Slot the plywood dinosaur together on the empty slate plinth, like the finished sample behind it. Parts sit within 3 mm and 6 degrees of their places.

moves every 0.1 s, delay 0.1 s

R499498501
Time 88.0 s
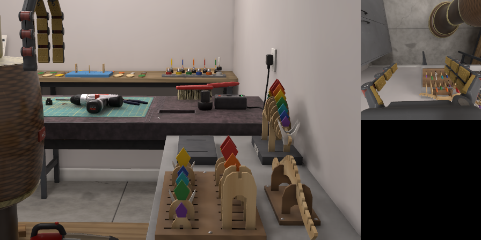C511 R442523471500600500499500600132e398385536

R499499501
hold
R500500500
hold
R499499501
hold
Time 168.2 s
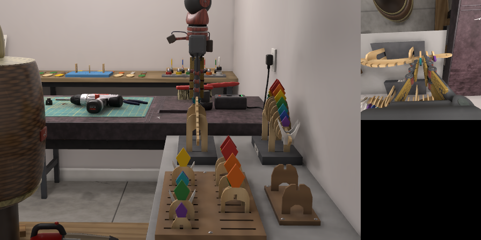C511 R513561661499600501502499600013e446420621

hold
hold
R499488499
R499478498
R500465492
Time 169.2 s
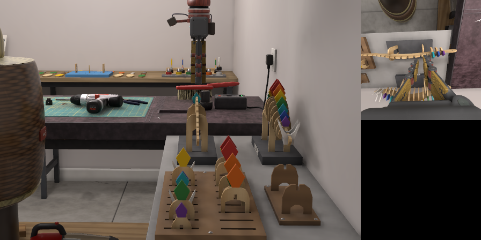C511 R514549643499600501502499600018e442410609

R505505444
R503505445
R503504444
R504505444
R505505444
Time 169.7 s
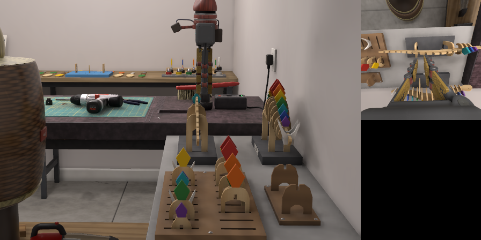C511 R517552614499600502502498600018e445408595

R504506444
R505505445
R504505445
R504505444
R504505444
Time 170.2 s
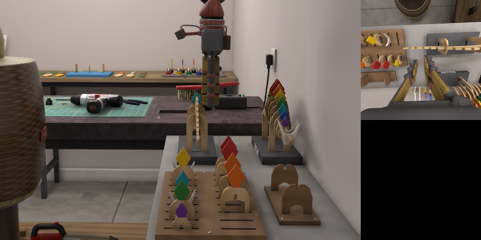C511 R520556586499600502502498600018e448410581

R505505444
R505505445
R504505445
R504506445
R504505444
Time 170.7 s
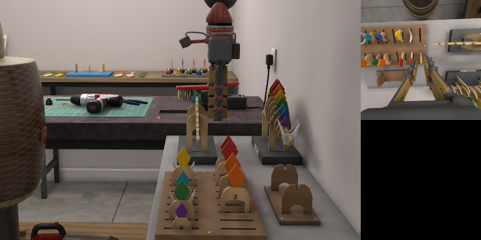C511 R523559557499600502502498600018e451414566

R505505445
R505505445
R505505445
R504505445
R504506446498500499500
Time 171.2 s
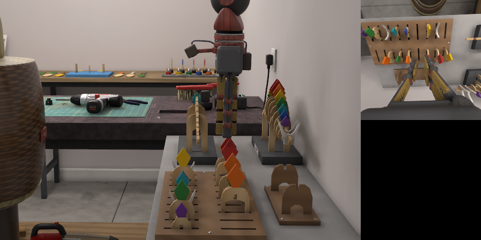C511 R525563529499600502502498600018e453420550

R504508450
R503511457
R501515474
R500517490
R500511501
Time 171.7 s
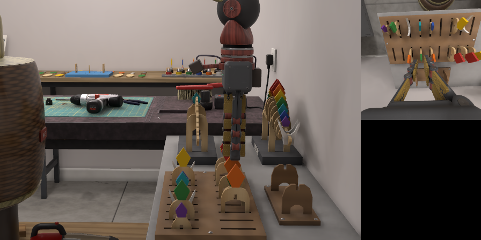C511 R527570510499600501502499600018e456429540

hold
hold
Re508502497
hold
hold
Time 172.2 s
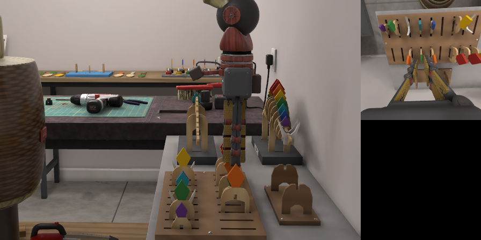C511 R527571510500600500502500600018e457429540

R499505501
R499510501
R498515502
R499515501
R498510501
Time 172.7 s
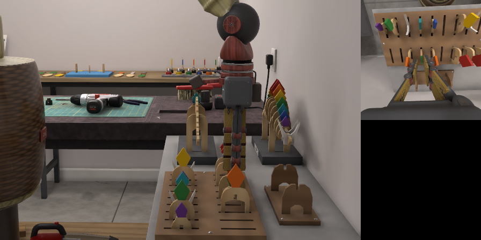C511 R527577510499600500502500600018e459433539

hold
R499497501
R498498502500500500482
hold
hold
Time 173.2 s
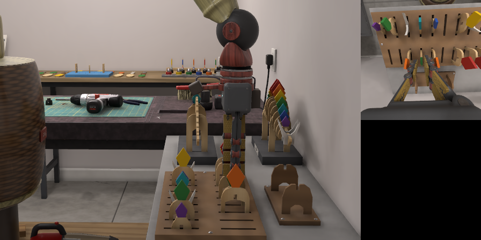C511 R527579511500600500502500600018e459434539

hold
hold
hold
hold
hold
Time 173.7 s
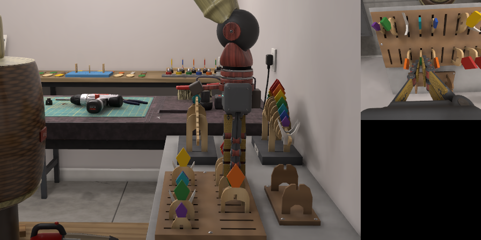C511 R527579511500600500502500600005e459434539

R499496500
R499488500
R499477500
R499462501
R499451502
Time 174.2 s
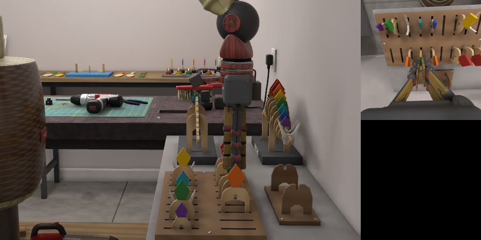C511 R527571510500600500502500600005e456428540

R499444504
R498444508
R497450520
R496460534
R494473547
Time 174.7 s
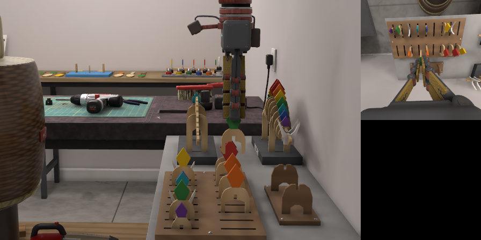C511 R526547516500600500502500600005e449415545

R494483554
R493490557
R493491556
R493491556
R493490556
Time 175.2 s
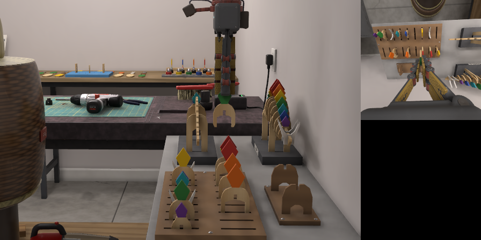C511 R524540543500600499502501600005e444405559

R492490556
R492490555
R493491555
R493491555
R494491555
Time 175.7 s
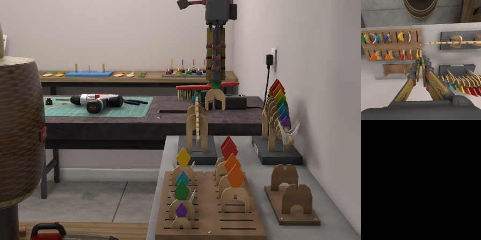C511 R521536572500600499502501600005e440400573

R494490555
R493491555
R492491554
R492491554
R493490554
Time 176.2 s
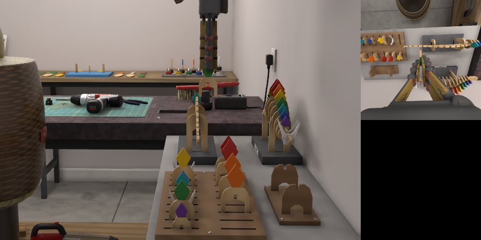C511 R518531604500600499502501600005e436397589

R494490554
R494490554
R493491554
R493491554
R493492554
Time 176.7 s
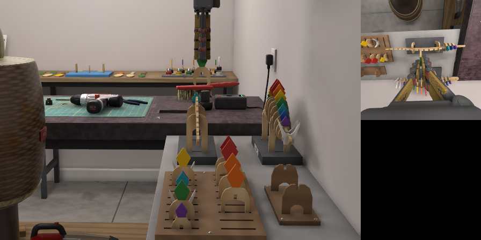C511 R515528630499600499502501600005e434398599

R493496552
R494512545
R495528536
R497542520
R499545507
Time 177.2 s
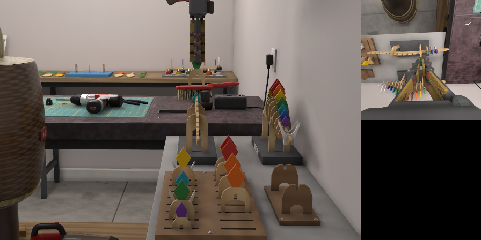C511 R513534654499600499502501600005e436404612

R499538498
R498526497
R498511497
hold
R499498499
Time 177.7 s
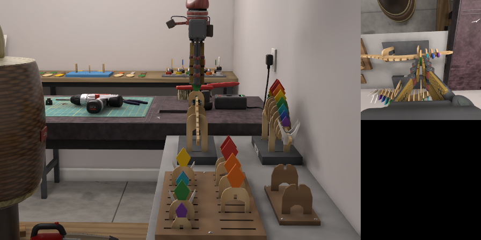C511 R513549655500600500502500600005e441412616

hold
hold
R499501499
R499503499499500500500
R499504499
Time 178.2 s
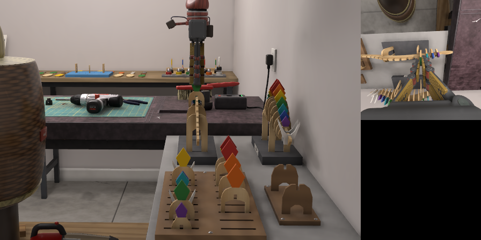C511 R513550655499600499502501600005e442413616

R499504499
R499504499
R499505498
R499504498
R498504499
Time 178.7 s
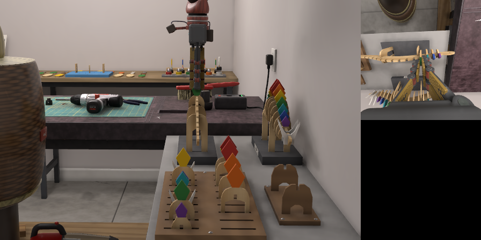C511 R513553655499600499502501600005e443414617

R498504499
R499505499
hold
hold
hold
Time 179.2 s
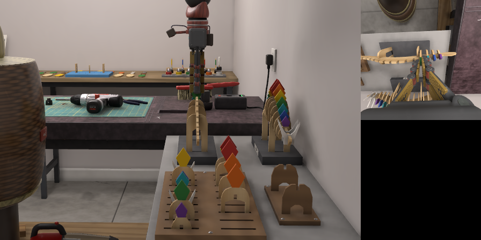C511 R513556655499600499502501600005e444416618

hold
hold
R498498499
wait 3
R498500499
R499502499500500500510
R499502499500500500507
R499499499
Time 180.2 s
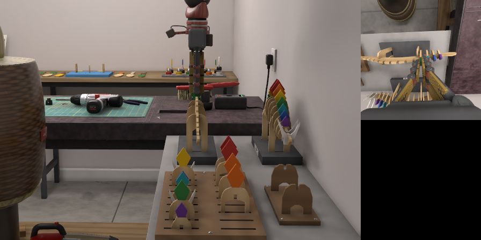C511 R513557655499600499502501600005e444417618

hold
hold
hold
hold
hold
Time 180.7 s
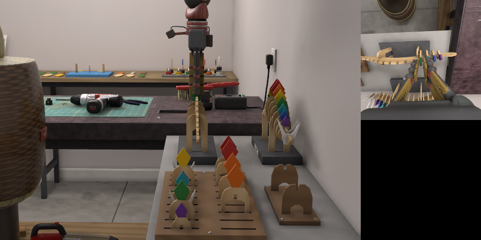C511 R513557655499600499502501600013e444416618

R499489499
R499478497
R501467490
R502466478500500500505
R505479463
R507497451
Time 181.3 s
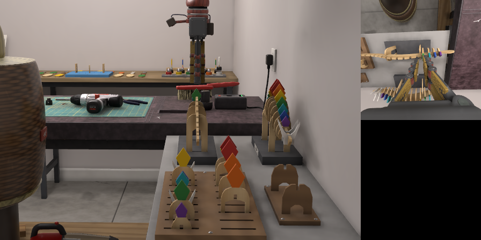C511 R513546651500600499502501600013e441410614

R509508446
R509510446
R508510447500500500500
R507510447
R507509446
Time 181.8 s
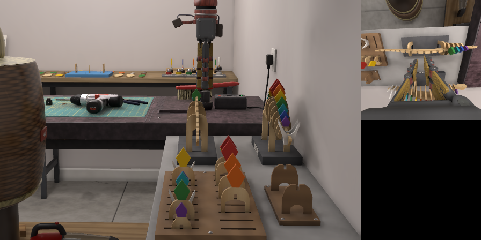C511 R518549625499600500502500600018e444408601

R508509446
R509509446
R509510447500500499500
R508510447
R507510446
